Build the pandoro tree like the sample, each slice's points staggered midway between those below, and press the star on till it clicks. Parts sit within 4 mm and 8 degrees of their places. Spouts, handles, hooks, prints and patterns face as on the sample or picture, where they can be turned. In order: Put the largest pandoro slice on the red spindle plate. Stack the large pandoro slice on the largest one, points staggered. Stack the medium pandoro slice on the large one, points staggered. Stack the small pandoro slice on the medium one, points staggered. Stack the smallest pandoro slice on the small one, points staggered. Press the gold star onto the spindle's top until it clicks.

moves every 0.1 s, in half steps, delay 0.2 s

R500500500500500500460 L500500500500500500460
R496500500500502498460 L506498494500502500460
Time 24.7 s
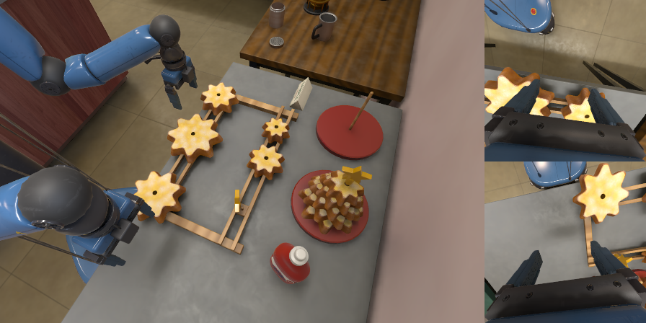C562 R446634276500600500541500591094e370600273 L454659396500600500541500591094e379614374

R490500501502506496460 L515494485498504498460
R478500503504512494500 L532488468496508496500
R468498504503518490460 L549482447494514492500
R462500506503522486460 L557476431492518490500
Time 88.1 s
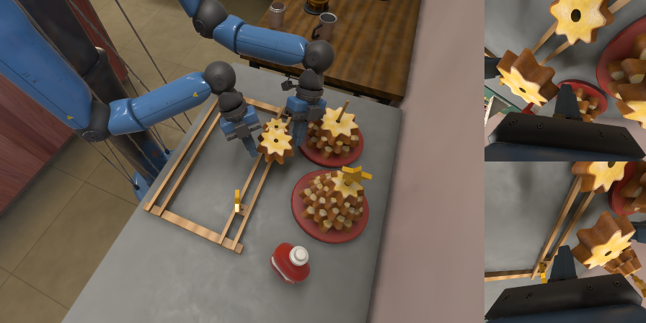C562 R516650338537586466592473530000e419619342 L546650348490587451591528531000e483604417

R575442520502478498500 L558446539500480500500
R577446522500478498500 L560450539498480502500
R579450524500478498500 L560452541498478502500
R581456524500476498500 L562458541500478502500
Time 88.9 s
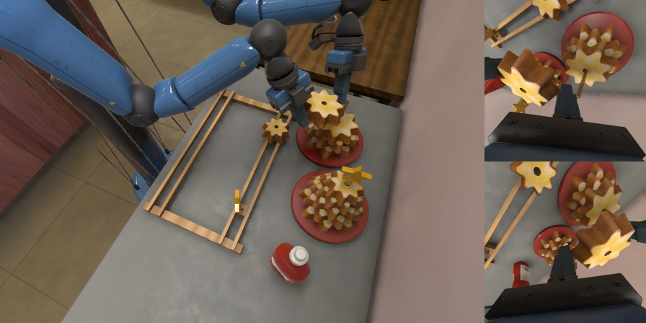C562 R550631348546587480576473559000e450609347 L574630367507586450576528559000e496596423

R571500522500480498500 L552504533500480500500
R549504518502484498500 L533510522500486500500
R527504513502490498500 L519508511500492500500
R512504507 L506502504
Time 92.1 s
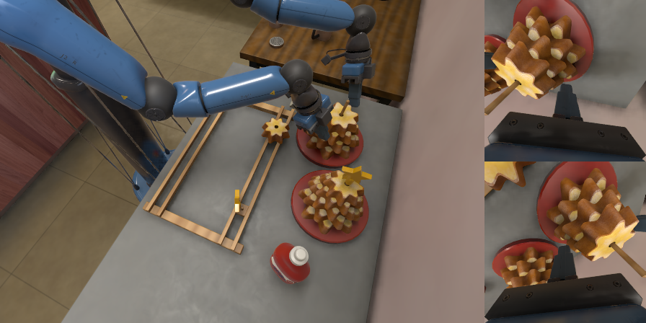C562 R561651350548587489565473571000e454607346 L589651380514587452565529570000e504590427

R432486503509482512500 L414486506507496512500
R424510508511478513500 L398510505507496516500
R422520510509478516500 L394520505507496518500
R424522510509478516500 L394522505507496518500
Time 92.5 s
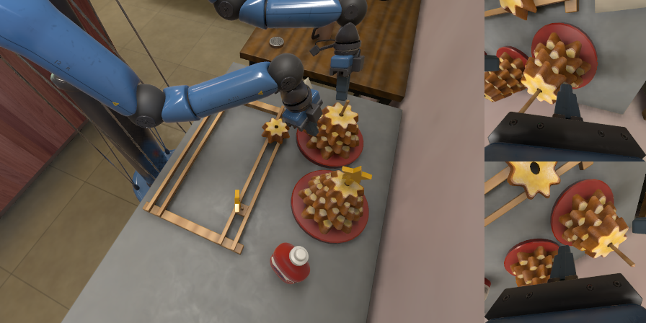C562 R546650351541591502556473578000e445612343 L570650381506590457560531574000e491602428

R426522510509476518500 L396524503507496518500
R426522510507476518500 L398524503507496518500
R434518509505480514500 L410520503505496516500
R444514509505484512500 L424516504505496512500
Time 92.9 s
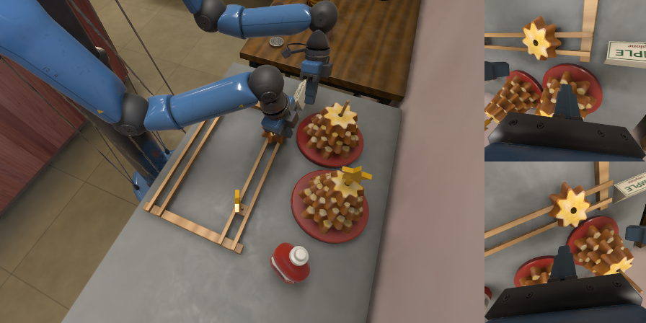C562 R532654353530595512546475585000e436615341 L550654382498592461554534577000e476611430

R462510506503488510500 L448510503502498508500
R478506503500494506500 L470506502500500506500
R490504503500498504500 L488504501500500504500
R498502502 L496502500
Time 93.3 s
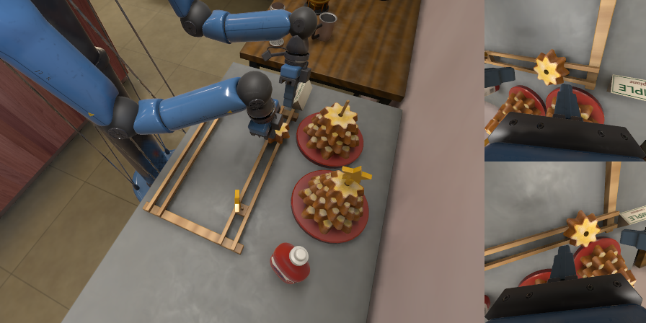C562 R522656354522596516540476588000e431616341 L537656383492592462550536578000e468614432

R500500500
hold
hold
hold
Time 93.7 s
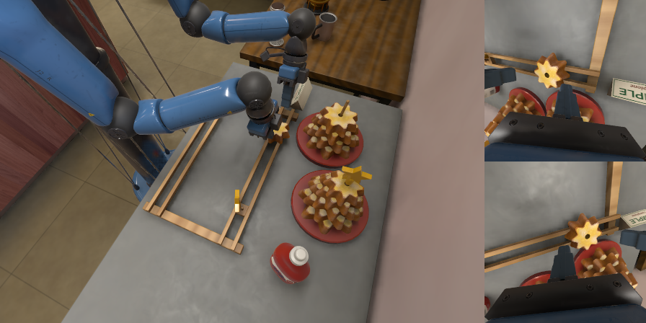C562 R522657354521596516540476588000e431616341 L537657383492592463550536579000e468614432

R502512502500498500500 L500512498
R504526504 L500526496
R506538506 L500538496
R506546506 L500546494
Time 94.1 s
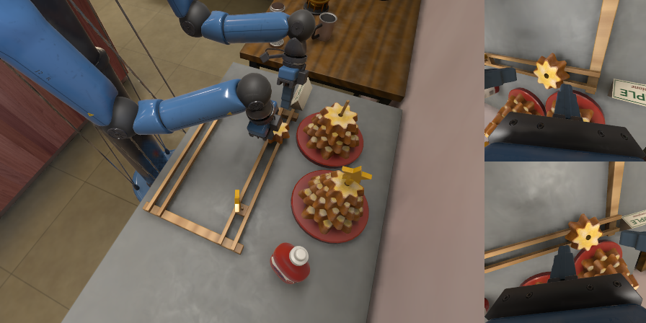C562 R522659354521596517539476589000e431616341 L537660382492592463550536579000e467614432

R504542506 L498542494
R502532506 L496532494500498500500
R502516508 L496518494
R502504508 L496504494
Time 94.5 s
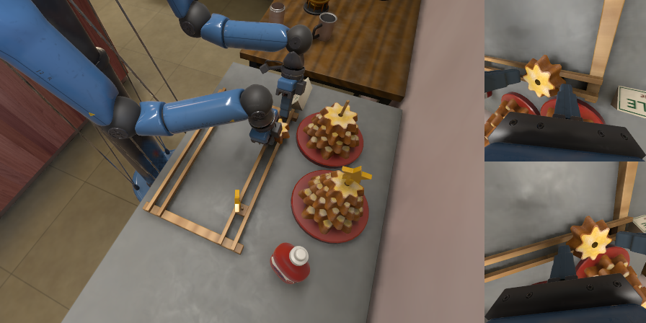C562 R524669356521596517539476589000e432616341 L537669381492592463550536579000e467614432

R502500506 L496498494
R502500504 L498500494
R502498504 L498500494
R502496506 L496498494
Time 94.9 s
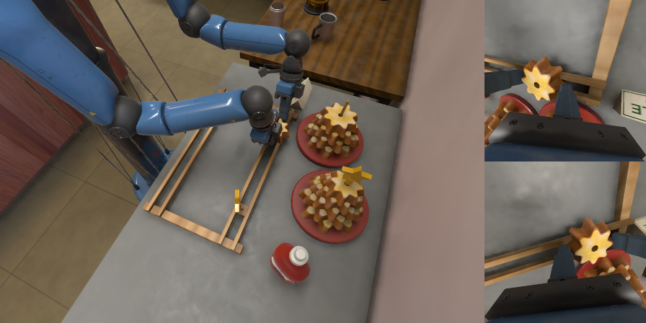C562 R524669357521596516539476589000e432616341 L536669380492593463549536579000e467614432

R504492506 L496492494
R504484506 L496484494
R502472506 L496472494
R502460506 L496464494
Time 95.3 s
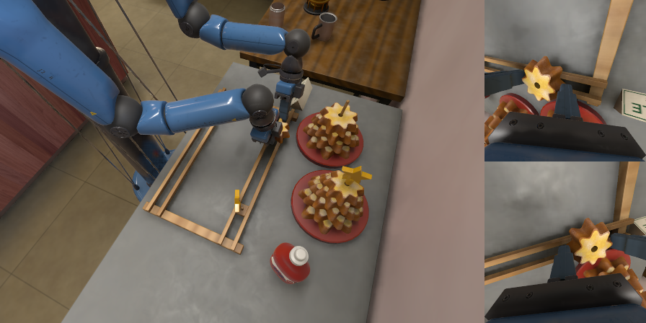C562 R524668357521597516540477589000e432616341 L536668380492593463549536579000e466614432

R504456506 L496458494
R504458508 L496458494
R502468508 L496470494
R502480506 L496484492
